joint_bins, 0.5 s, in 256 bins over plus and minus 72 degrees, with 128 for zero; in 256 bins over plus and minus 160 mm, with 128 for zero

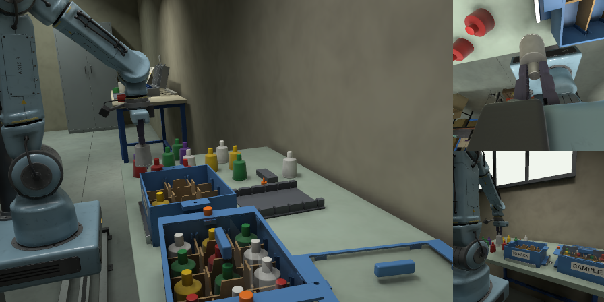R joints -8 -5 11 135 -14 57 2, 323 90 176, 1 0 -100, 1 -100 0, 15. Torso joints 451. Base. Camera 253 -996 401, 27 93 -25, 95 -29 -4

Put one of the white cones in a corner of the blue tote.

139 127 111 126 125 132 100 1 128 128 128 128
